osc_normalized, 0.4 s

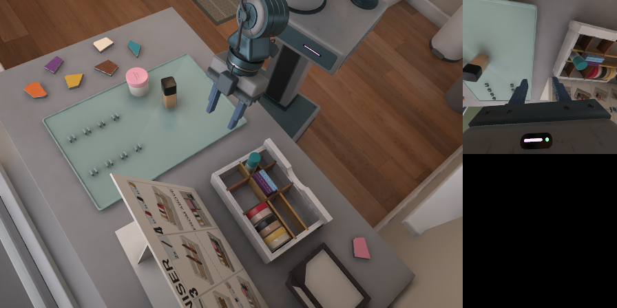R 555 101 140, 35 3 -94, 5 100 4, 50. Camera 904 291 721, -44 -18 -88, -60 78 14

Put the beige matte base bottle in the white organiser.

[-0.065, -0.556, 0.001, 0.009, 0.058, -0.363, 0.09]
